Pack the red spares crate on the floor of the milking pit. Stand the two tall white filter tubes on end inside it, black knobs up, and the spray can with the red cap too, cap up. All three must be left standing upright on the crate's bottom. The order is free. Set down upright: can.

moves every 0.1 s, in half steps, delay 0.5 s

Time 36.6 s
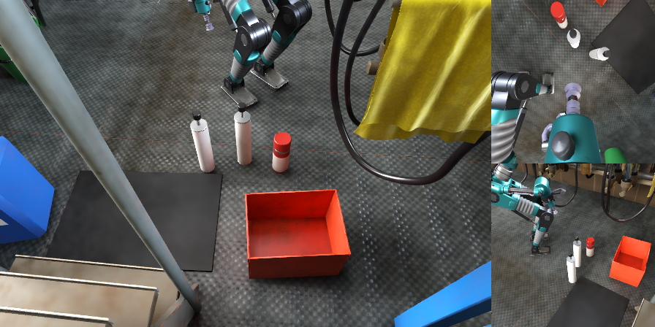C555 R469648480521596481440497420040e416590543

hold
R513506493497500496500
R532516483495500493500
R552526472489502494500
R571534462482504504500
R583538457477506513500
R585536453479506518500
R581532456483506514500
R578528458488502500500e545542434
R577528460493500492500e499502372
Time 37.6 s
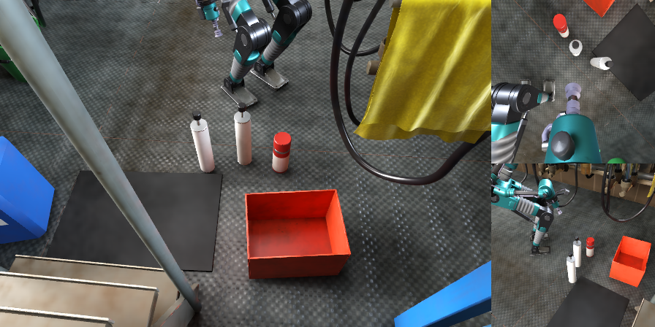C555 R477652476523594475439494421040e419596540

R579532456497500489500e503492358
R581534453501500489500e538506393
R582530454505500491500e564522433
R578528458509500496500
R563522468513498501500
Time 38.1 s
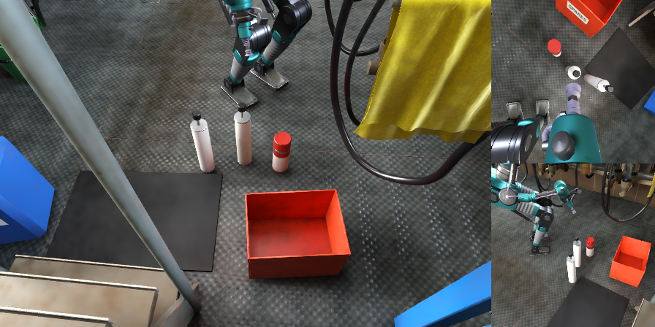C555 R500662464515590460437478426040e436616527

R544514478512498502500
R522506489508500502500
R506502497
hold
hold
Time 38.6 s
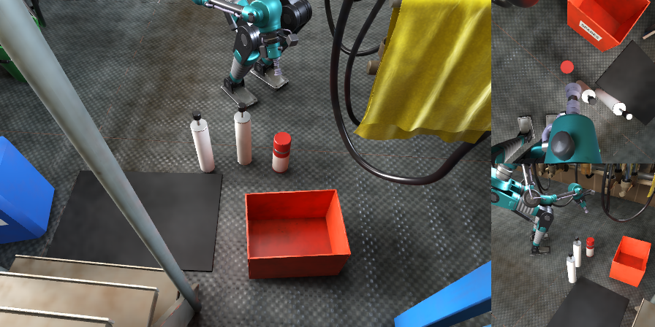C555 R522670452520591463435484425040e448619501

hold
R500506500
R499518502e494510490
R499528502e490522485
R498536499e492532486
R500542500e495536488
R500552500e497538489
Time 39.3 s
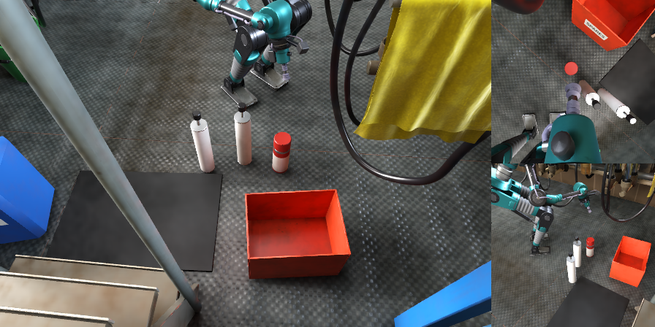C555 R526671449519593468436487424040e455621497

R500550500e497538489
R500546500e498540492
R500544500e498542492
R500542500502500501500e498542492
R500538500e496540491
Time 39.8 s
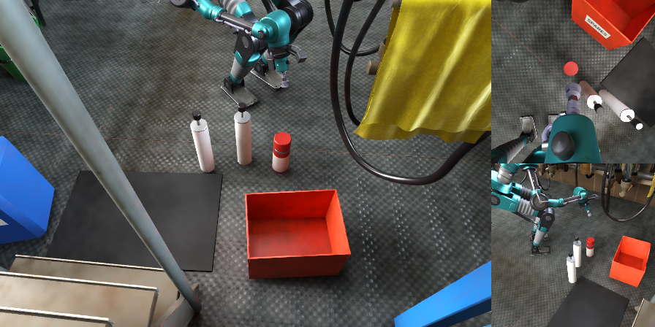C555 R526680450519593468436487424040e454627494

R500538500e496540491
R500540500e495542493
R501540498e497542494
R501542498e497540494
R500538500e497538494
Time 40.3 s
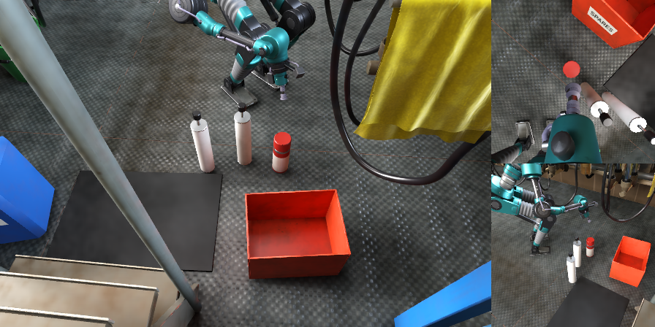C555 R526693450519593469436487424040e453639492

R500534500e495538493
R500536500e495538493
R501540498e497538494
R501538498498500499500e498536495
R501534498e496534495
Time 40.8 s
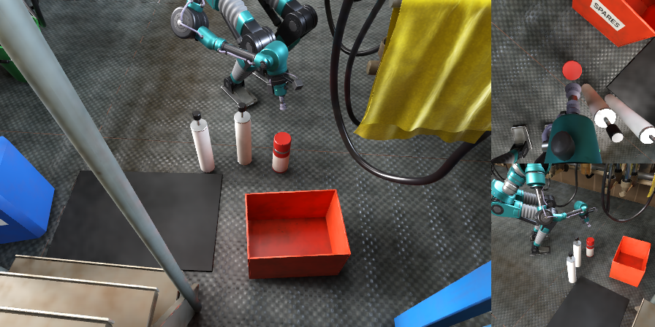C555 R526704450518593469436487424040e452650490

R500536500e497534496
R500538500e497532496
R500536500e499530497
R500532500e499528497
R500526500e497524496
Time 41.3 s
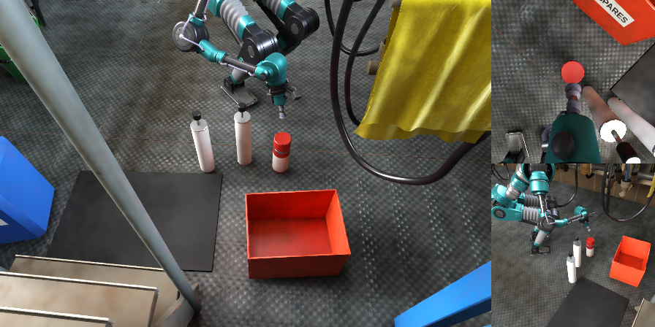C555 R526715449519593468436487424040e452660488

R500518500e498516499
R500510500e500506500
hold
R500502500
hold
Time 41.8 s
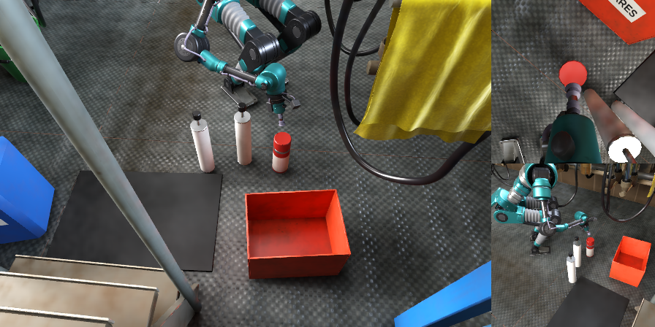C555 R526724449519593468436487424040e451669487

hold
R499516502508500502460
R498534504514500508500
R498542504518500510500
R499544502518500510500
R500536500512500507500
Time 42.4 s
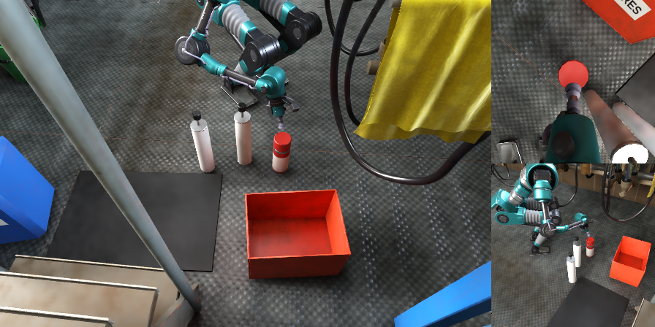C555 R526727449519593468436487424040e451671487

R499524497507500504500
R501518498
R504512497
R501508498
hold
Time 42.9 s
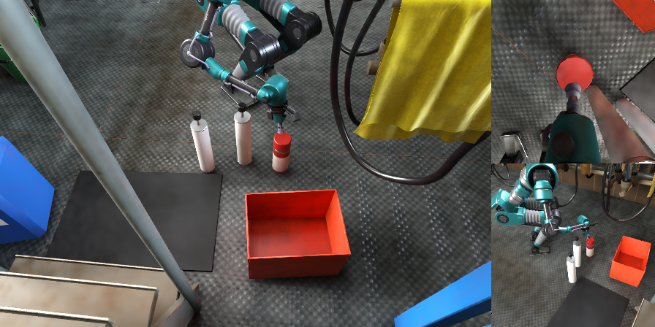C555 R525735450513597480437492423000e456673485

hold
R498482499
R493460496
R485436485
R473420474500502500500
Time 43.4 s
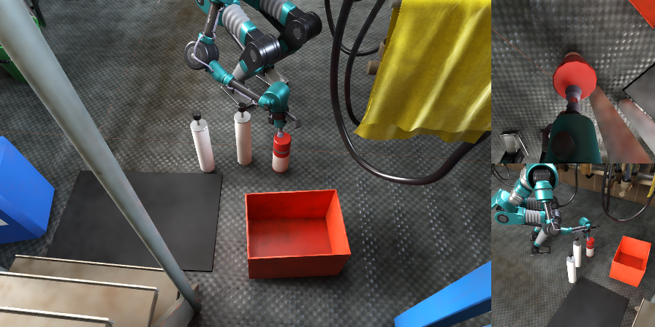C555 R526740449511598483437494423000e459674485

R463412464500506500500
R456412460498508499500
R452412455498512499500
R451414452500514500500
R452416451499516502500e468458480
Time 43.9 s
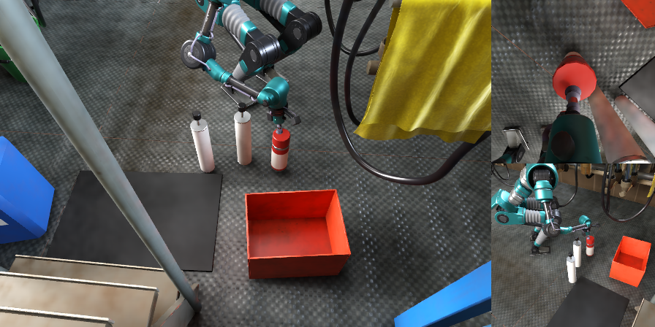C555 R524732448511598483437494423000e455672483

R455418445497516501500
R460424435498518499500
R465430426498520499500
R475436416497518501500
R486446408497518501500
